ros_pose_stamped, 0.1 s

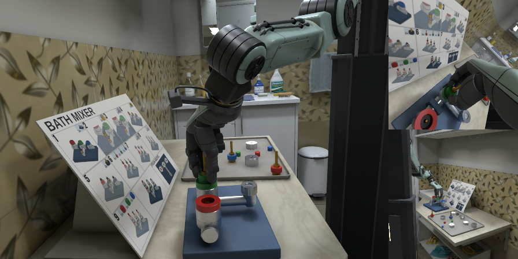R 683 -190 117, 1 0 -100, -56 -83 0, 21, tips 13 36 148, 32 75 149, 8 79 149, -13 51 67. Base. Camera 1104 140 337, -75 -62 -23, -63 78 -7
pose: {position: {x: 0.6835, y: -0.1903, z: 0.1174}, orientation: {x: 0.957, y: -0.291, z: 0.003, w: 0.001}}
gripper: {position: 0.0214}
thumb: {thumb_x: 0.0132, thumb_y: 0.0363, thumb_z: 0.1476}
index: {index_x: 0.0316, index_y: 0.0748, index_z: 0.1491}
middle: {middle_x: 0.0085, middle_y: 0.0788, middle_z: 0.1495}
ring: {ring_x: -0.0134, ring_y: 0.0512, ring_z: 0.0674}
base: {forward: 0.0000, left: 0.0000, turn_left: 0.000}

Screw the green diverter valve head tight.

pose: {position: {x: 0.6825, y: -0.1905, z: 0.1184}, orientation: {x: 0.944, y: -0.329, z: 0.001, w: -0.002}}
gripper: {position: 0.0069}
thumb: {thumb_x: 0.0288, thumb_y: 0.0622, thumb_z: 0.1387}
index: {index_x: 0.0290, index_y: 0.0652, index_z: 0.1457}
middle: {middle_x: 0.0075, middle_y: 0.0644, middle_z: 0.1442}
ring: {ring_x: -0.0134, ring_y: 0.0509, ring_z: 0.0678}
